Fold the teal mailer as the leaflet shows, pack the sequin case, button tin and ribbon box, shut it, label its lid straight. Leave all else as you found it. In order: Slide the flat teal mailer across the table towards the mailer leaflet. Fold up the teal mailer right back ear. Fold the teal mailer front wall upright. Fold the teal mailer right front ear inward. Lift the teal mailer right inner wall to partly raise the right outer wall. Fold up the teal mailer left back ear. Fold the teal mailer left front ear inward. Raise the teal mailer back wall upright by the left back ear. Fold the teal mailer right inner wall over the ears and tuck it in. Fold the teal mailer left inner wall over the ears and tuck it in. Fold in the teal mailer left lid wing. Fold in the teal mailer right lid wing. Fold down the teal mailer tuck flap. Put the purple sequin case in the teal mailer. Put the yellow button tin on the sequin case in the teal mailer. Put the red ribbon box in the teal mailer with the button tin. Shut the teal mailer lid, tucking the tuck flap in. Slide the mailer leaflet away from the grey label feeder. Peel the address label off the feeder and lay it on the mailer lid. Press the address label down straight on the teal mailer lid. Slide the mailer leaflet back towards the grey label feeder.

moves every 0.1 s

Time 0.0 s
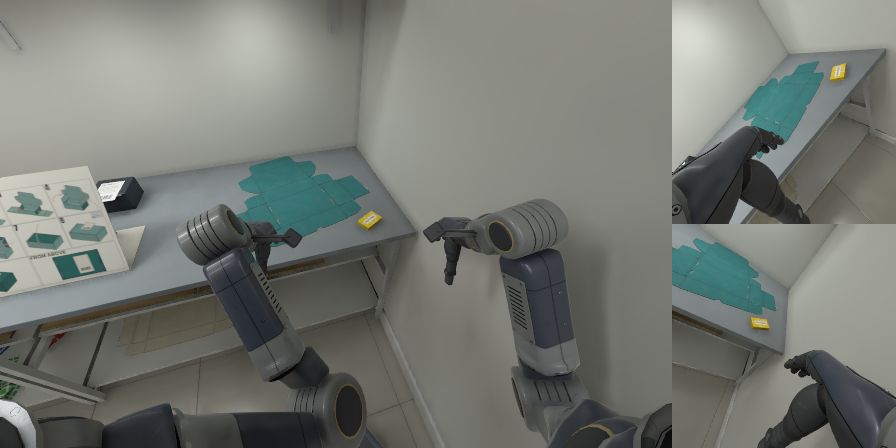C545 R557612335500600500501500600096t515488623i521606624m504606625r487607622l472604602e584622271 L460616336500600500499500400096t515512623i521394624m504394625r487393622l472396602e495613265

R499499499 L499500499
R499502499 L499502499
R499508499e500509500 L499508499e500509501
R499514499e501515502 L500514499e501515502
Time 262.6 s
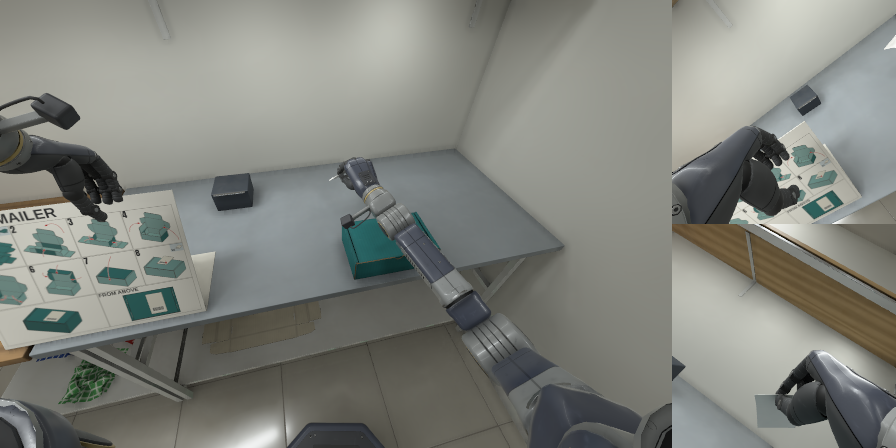C546 R502603402460550577477413544000t514542623i517550625m506545563r490543556l478542551e570617288 L400571331504600494523493403036t515479624i521427625m504428626r487427622l472425609e372563253

Rt507526487 B491452464
B493461471
B496472479
B498485488
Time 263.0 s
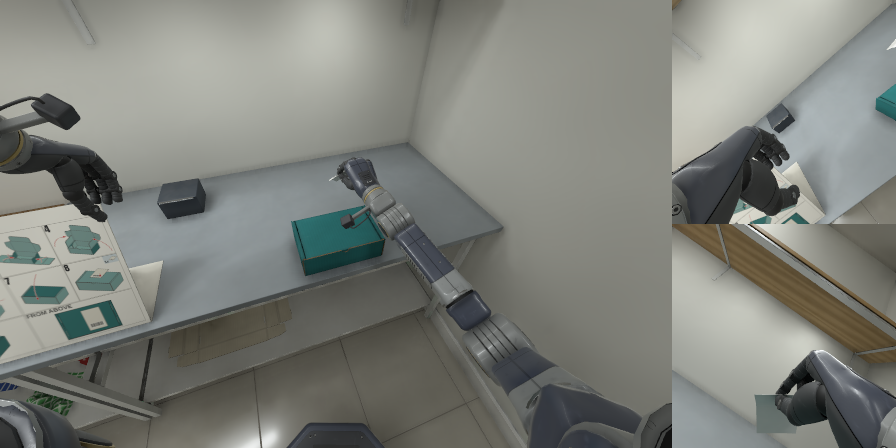C545 R501603403459550577477413544000t514542623i517550625m506545563r490543556l478542551e569616288 L400570331504600494524493403036t515479624i521427625m504428626r487427622l472425609e371563254

hold
hold
hold
hold
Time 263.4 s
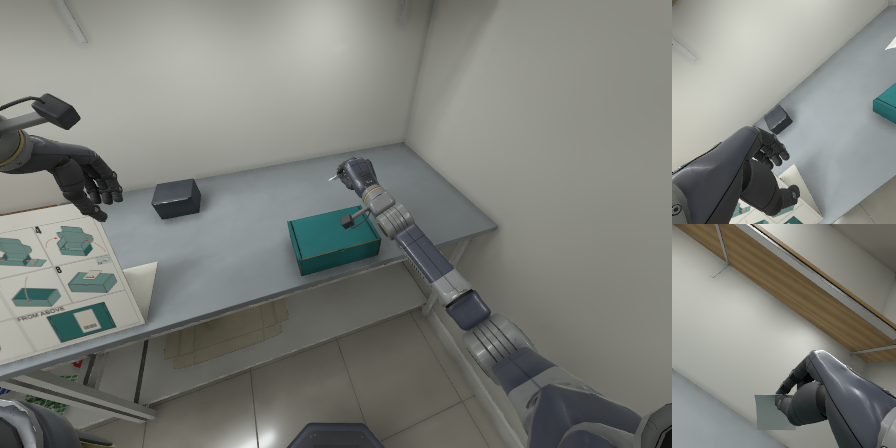C546 R502603402460550577477413544000t514542623i517550625m506545563r490543556l478542551e571616288 L400571331505600494524493403036t515479624i521427625m504428626r487427622l472425609e373563253

hold
hold
hold
hold
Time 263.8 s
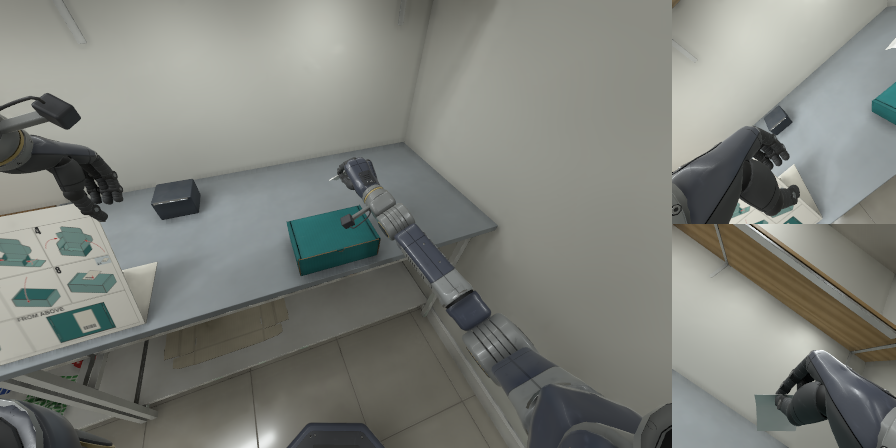C546 R502603403460550577477413544000t514542623i517550625m506545563r490543556l478542551e570617288 L400571331504600494524493403036t515479624i521427625m504428626r487427622l472425609e372563253

R498500484495498506500 L512511505500508501500
R497501470491496511500 L525521511501515501500
R500502465489495513500 L533524514501518501500
R504502465489495514500 L535524514501519502500
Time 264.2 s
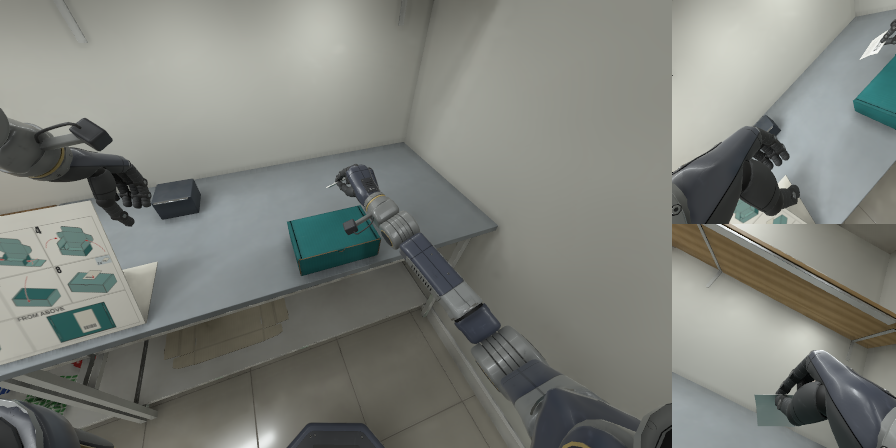C546 R501604392450552569486416553000t514542623i517550625m506545563r490543556l478542551e575619282 L409579336502600494506494400036t515479624i521427625m504427626r487427622l472425609e374569258

R506502465489495514500 L536525515501519502500e507513519
R505502465488495514500 L536524515501518501500e507511518
R505503465488495514500t508526487 L536524515501518501500
R504502468490495512500 L536524515501519502500
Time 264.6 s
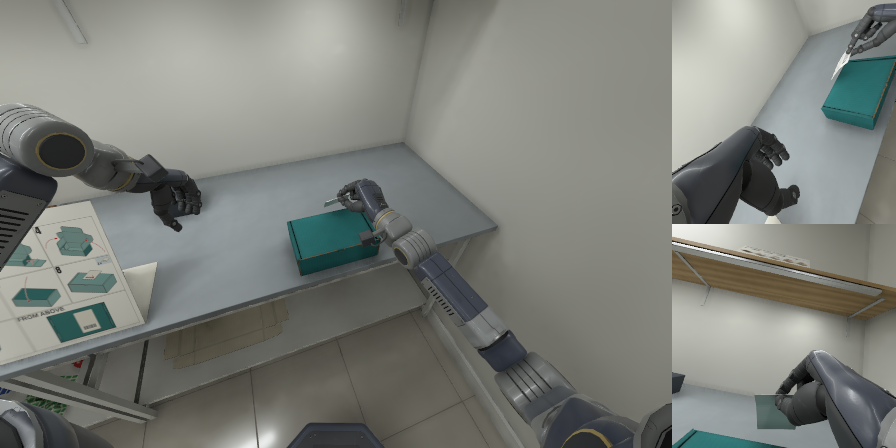C546 R502605377434550556499425566000t514542623i517550625m506545563r490543556l478542551e582622272 L424590343498600495477494403037t515479624i521427625m504427626r487427622l472425609e377574266

R503501480494497507500 L536524515501519502500
L536524514501518501500
R500500499499499501500 L535524515501518501500
L535524515501518502500e514507522
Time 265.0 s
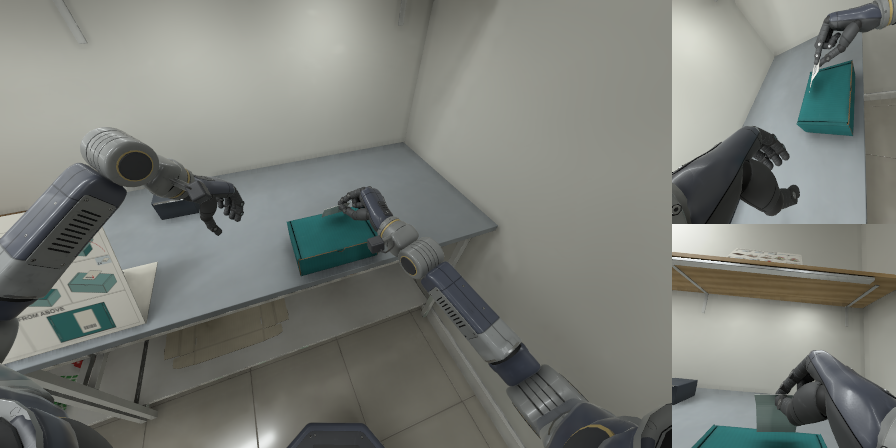C546 R503605371429549551502429571000t514541623i517550625m506545563r490543556l478542551e585623269 L439601350494600497451494413037t515479624i521427625m504427626r487427622l472425609e383580276

L535524514501518502500
L535523514501519501500
L535524515501519501500
L533523514501517501500
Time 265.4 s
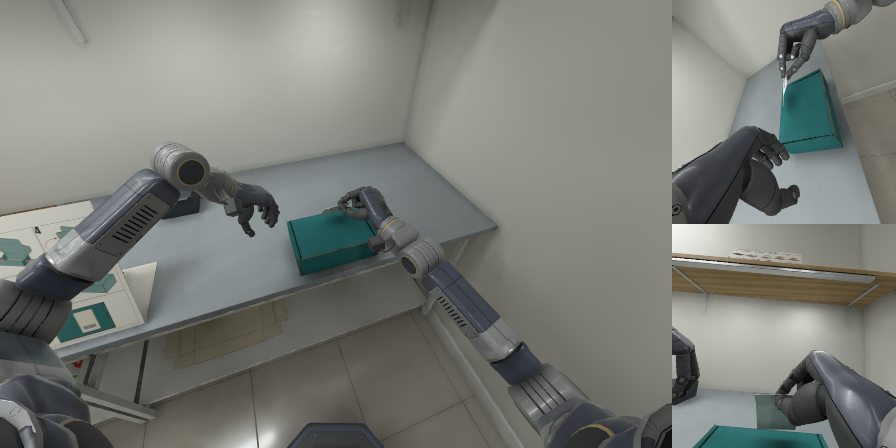C546 R503605371429549551502429571000t514541623i517550625m506545563r490543556l478542551e585622269 L453610356491600499431493428037t515479624i521427625m504427626r487427622l472425609e390584286

L521514507501510501500
hold
L500498499
hold
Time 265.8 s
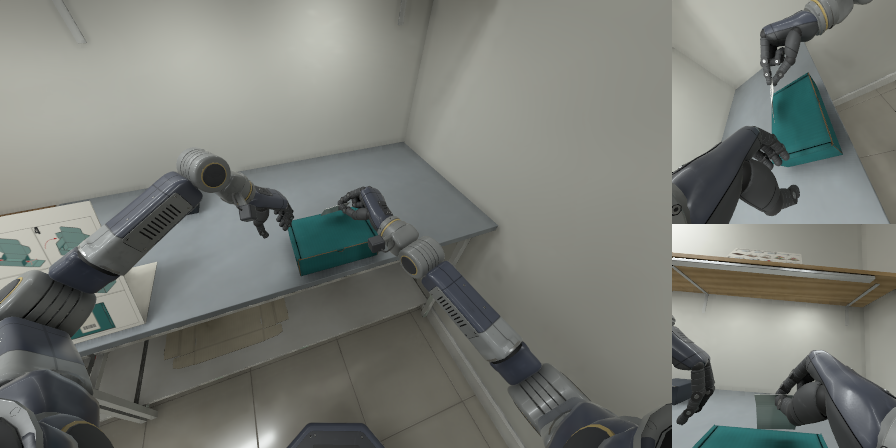C546 R503605371429549551502429571000t514541623i517550625m506545563r490543556l478542551e585622269 L460615359490599501422493437037t515479624i521427625m504427626r487427622l472425609e394585289

R500501499 L500499500
R500508500501503502500t509526488i507470482 L504501505
R500516498501506504500 L509503510e508496510
R501520491 L510503513
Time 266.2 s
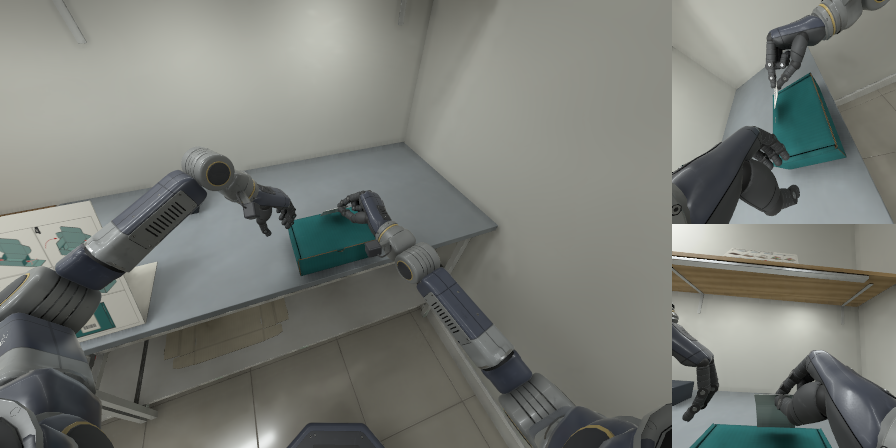C546 R502609371430546554507429570000t515541623i517550625m506545563r490543556l478542551e579627264 L462616362490599501422493437037t515479624i521427625m504427626r487427622l472425609e395584291

R505519485500502500500 L510503512
R506519484500501500500 L511504512
R505520486 L511504512
R503518490 L511503513
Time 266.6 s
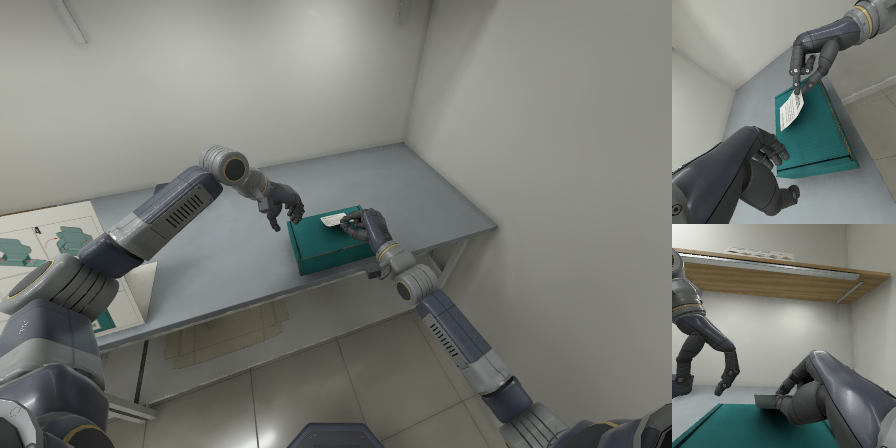C546 R504618366431546556509429570000t515541623i517549625m506545563r490543556l478542551e579629255 L466618368490599501422493437037t515479624i521427625m504427626r487427622l472425609e400584296

R502515493 L510503512
R501513495 L506502507
R501510496
hold
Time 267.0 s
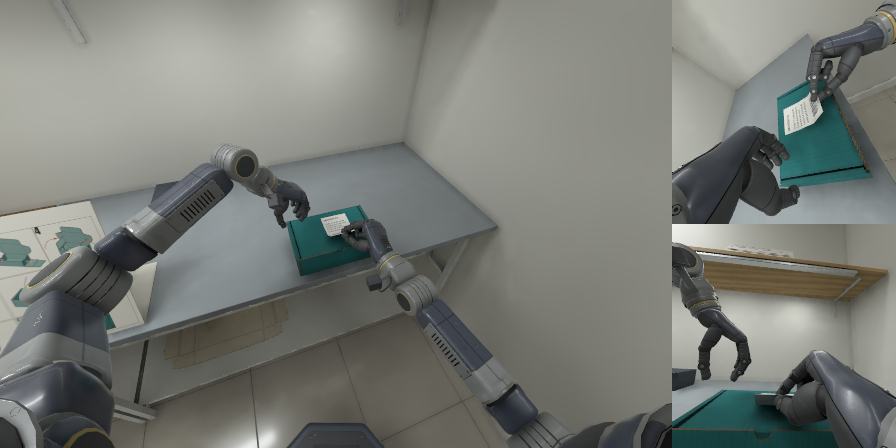C546 R505624363431546555509429570000t515541623i517549625m506545563r490543556l478542551e580629252 L469619372490599501422493437037t515479624i521427625m504427626r487427622l472425609e403583299

hold
R500500499
hold
L503499500
